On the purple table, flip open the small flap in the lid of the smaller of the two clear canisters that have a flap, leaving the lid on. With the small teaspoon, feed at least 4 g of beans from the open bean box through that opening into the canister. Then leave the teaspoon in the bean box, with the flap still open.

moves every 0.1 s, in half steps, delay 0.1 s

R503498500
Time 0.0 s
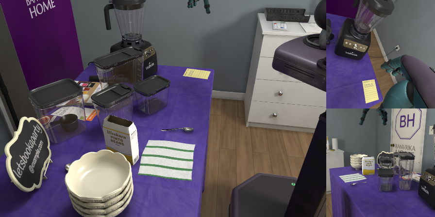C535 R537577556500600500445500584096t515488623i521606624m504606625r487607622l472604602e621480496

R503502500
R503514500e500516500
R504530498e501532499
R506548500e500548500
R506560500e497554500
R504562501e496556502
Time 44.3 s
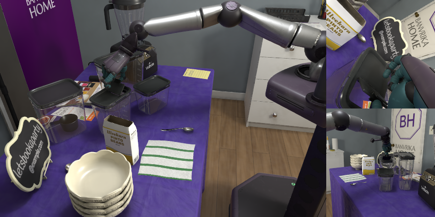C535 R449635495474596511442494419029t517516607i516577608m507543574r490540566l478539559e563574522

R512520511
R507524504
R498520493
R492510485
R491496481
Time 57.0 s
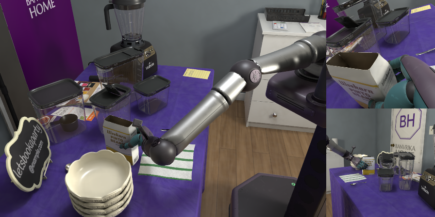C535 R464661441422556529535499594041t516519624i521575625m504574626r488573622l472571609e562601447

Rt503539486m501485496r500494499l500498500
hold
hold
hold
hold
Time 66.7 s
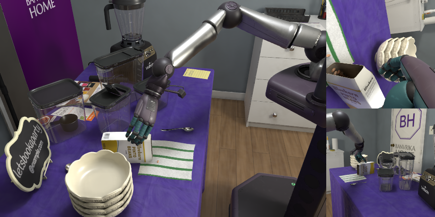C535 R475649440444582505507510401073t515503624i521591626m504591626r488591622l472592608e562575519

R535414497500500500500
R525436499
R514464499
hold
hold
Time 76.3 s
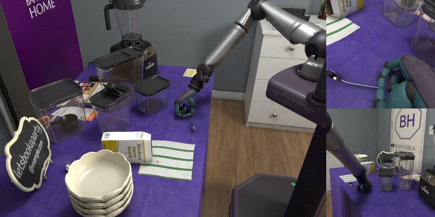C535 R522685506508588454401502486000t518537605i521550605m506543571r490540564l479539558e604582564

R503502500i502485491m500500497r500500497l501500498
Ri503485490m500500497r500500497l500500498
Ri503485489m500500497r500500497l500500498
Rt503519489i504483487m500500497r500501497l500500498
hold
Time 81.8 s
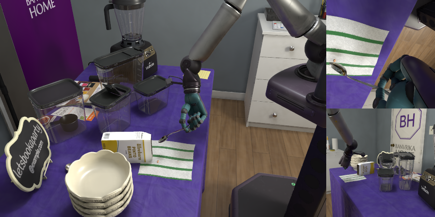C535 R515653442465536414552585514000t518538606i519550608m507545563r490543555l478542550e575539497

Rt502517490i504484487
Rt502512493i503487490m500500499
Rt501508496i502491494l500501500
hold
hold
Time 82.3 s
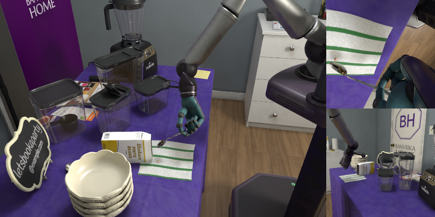C535 R514654440466537414553583515000t518538606i519550608m507545562r490543555l478542550e572541494

R499502499497500500500
R493506496493500502500
R486514495490500502500
R477520493487500502500
R471526496
R466528496496500499500
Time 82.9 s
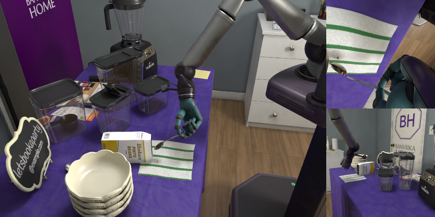C535 R511656439466533412553584511000t518538606i519550608m507545562r490543555l478543550e570545497

R467524497499500499500
R470522497
R475520501
R477518501
R477516501
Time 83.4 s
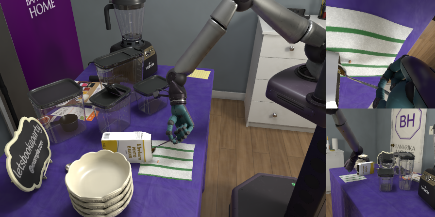C535 R504662438466531411554584509000t518538606i519550608m507545562r490543555l478543550e564553496

R477512498
R477508498500502503500
R477504498
R479504500499500504500
R479504500499500504500
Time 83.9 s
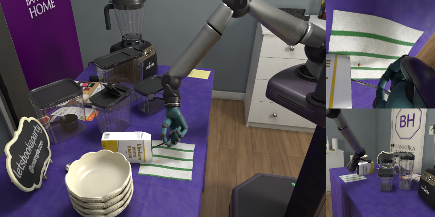C535 R499664438465531411553584508000t518538606i519550608m507545562r490543555l478543550e562558495

R479504500500500506500
R482504500500500508500
R487510499501500517500
R497514500500500524500
R504518501500500530500
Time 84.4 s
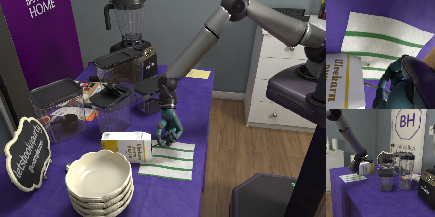C535 R494666438464529411548587508000t518538606i519550608m507545562r490543555l478543550e561561496

R507518501500500533500
R508512500500500535500
R508506500500500535500
R508502500499500534500
R508498500500500533500
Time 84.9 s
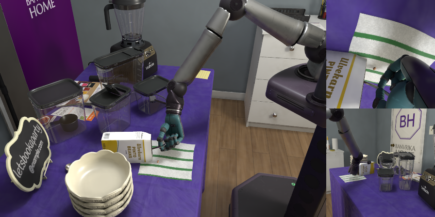C535 R494669438458519411527596508000t518538606i519550608m507545562r490543555l478543550e561562504

R510490501500500530500
R513482501500502527500
R518482500500502521500
R524484500501500517500
R528490499501500511500
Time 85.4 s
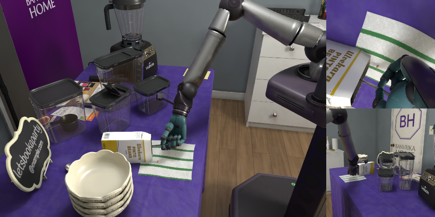C535 R496667438455510411506599508000t518538606i519550608m507545562r490543555l478543550e564567519

R531492498500500508500
R537494498499500507500
R541494499
R545494500499500504500
R548494500499500504500
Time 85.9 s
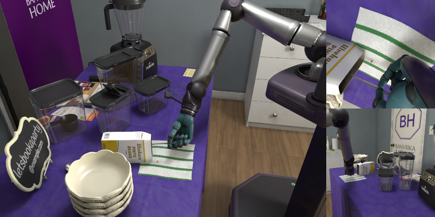C535 R503665438454507411500600508000t518538606i519550608m507545562r490543555l478543550e568572530

R551498500
R551496500
R550498499500498503500
R547496499
R540498498500500503500
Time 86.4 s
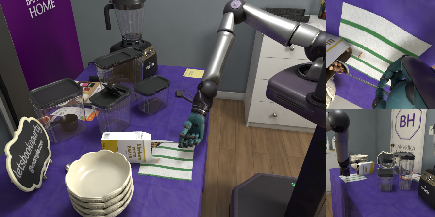C535 R513665438454506411498600508000t518538606i519550608m507545562r490543555l478543550e573578539

R531496498500500503500
hold
hold
hold
hold
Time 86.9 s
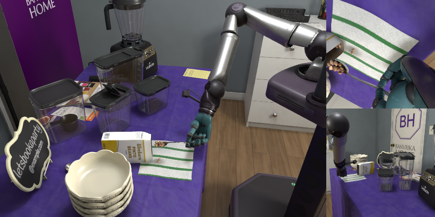C535 R518664438454506411496600508000t518538606i519550608m507545562r490543555l478543550e576582544

hold
hold
R503494500
R504488498500502503500
R504476496502506504500
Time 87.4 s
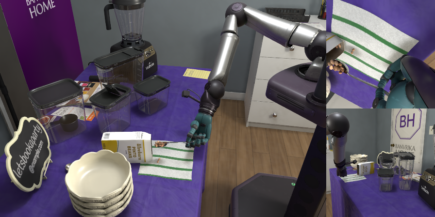C535 R518664438454506411496600508000t518538606i519550608m507545562r490543555l478543550e576582544

R507466493502508504500
R509450490503512506500
R508438488505514507500
R509430487505516510500
R508426485505518510500
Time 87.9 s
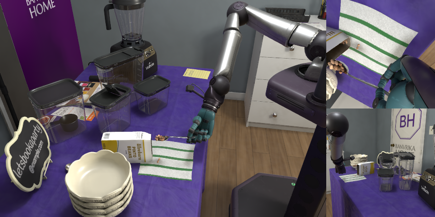C535 R519657437449506414494599510000t518538606i519550608m507545562r490543555l478543550e578581546

R505426488505520510500
R497426494505522510500
R482432505503524508500
R470440516503528508500
R457456526503528506500
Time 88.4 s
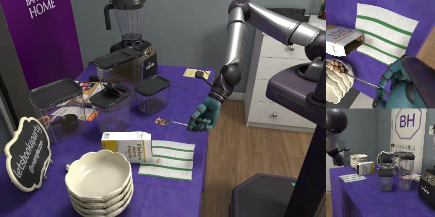C535 R518642436436505423489598516000t518538606i519550608m507545562r490543555l478543550e579577546

R448470534502528504500
R443482540501526501500
R440488543499526501500
R441492544500524500500
R440494546500526500500
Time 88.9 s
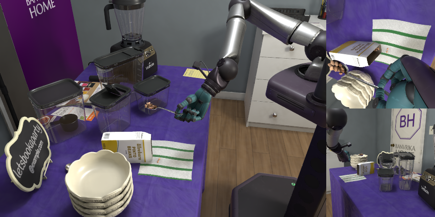C535 R506635443422504437490598519000t518538606i519550608m507545562r490543555l478543550e579574545

R439494544500526500500
R440494543500524500500
R440492543500524500500
R440492543500524500500
R440492543501524501500
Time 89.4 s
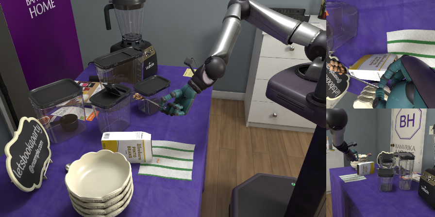C535 R492634454412505452494598520000t518538606i519550608m507545562r490543555l478543550e578574543

R440494543501524501500
R440494543501524501500
R440492543500526500500
R439492544499526501500
R441494541499524501500
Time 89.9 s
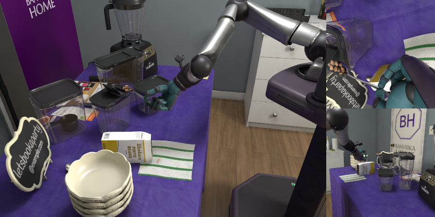C535 R478633464405504469498598521000t518538606i519550608m507545562r490543555l478543550e574575540

R447500538499522499500
R455506532497518497500
R470512524496512496500
R484516515496506496500
R495514506496502496500
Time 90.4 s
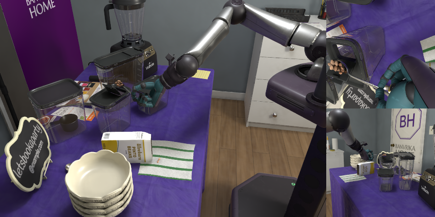C535 R467634472402505483502598519000t518538606i519550608m507545562r490543555l478543550e571577536

R500510500
hold
R503500500
hold
hold
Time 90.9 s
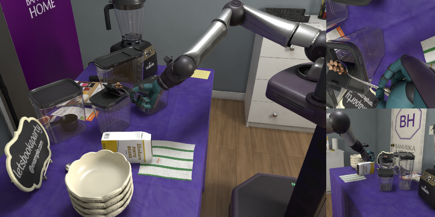C535 R466636473402507484504598517000t518538606i519550608m507545562r490543555l478543550e571578536

hold
R503494500496500499500
R501492499491500495500
R500486497484500488500
R500482497479500484500
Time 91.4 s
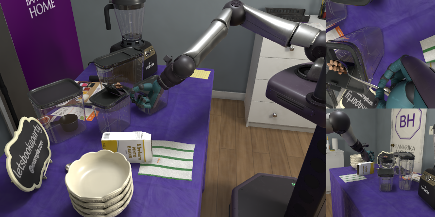C535 R466636473402507484505599515000t518538606i519550608m507545562r490543555l478543550e571578537

R500476494475500480500
R498474496472500480500
R497472500472500480500
R496470504472500480500
R496468507472500480500
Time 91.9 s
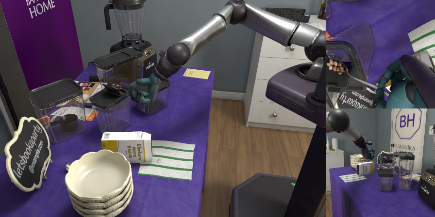C535 R465632472403518482518598498000t518538606i519550608m507545562r490543555l478543550e573577538

R495468509472500480500
R496470510472498480500
R495470509472498480500t500509495i502490493m500500501l500499500
R494470513472498480500t500508495i502491493
R492472515472500480500
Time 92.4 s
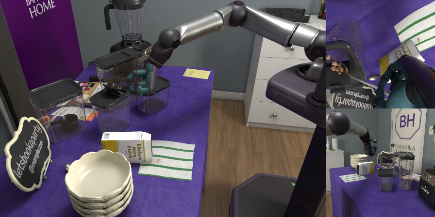C535 R464626474407528477533592478000t518538606i519550608m507545562r490543555l478542550e574581541

R491474516472500480500t500508496
R490474518473500479500
R488474516473500479500
R488474516472500480500
R488476519472500480500t501509495
